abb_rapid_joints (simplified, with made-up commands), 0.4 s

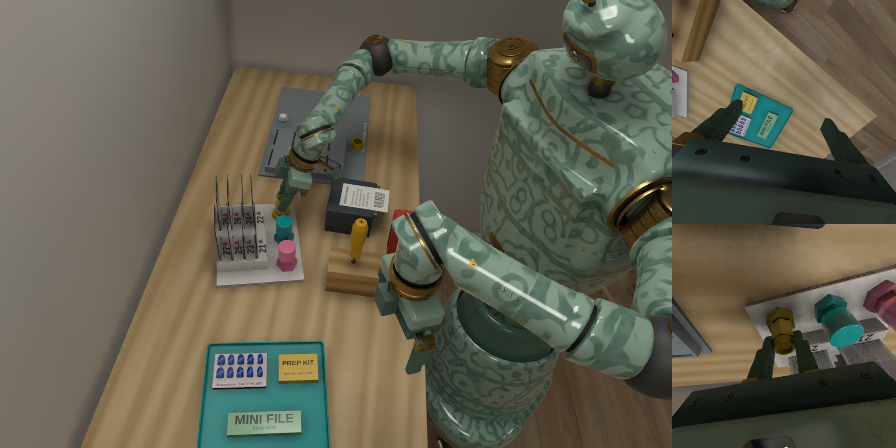R joints 81 48 -86 97 -146 85 -142, 574 -267 66, 33 -5 -94, 16 99 1, 27. L joints 116 45 -94 94 142 -119 89, 521 245 277, 0 0 -100, 0 100 0, 110. Torso joints 284. Base. Camera 788 604 955, -26 -63 -73, -95 30 8
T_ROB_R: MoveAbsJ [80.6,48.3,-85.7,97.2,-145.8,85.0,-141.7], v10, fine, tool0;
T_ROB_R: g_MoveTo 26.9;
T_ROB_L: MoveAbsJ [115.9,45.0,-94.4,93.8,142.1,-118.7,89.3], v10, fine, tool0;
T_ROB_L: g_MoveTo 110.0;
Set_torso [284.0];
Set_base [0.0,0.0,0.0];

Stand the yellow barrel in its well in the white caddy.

T_ROB_R: MoveAbsJ [80.3,48.0,-86.0,96.5,-146.1,84.1,-142.0], v10, fine, tool0;
T_ROB_R: g_MoveTo 0.2;
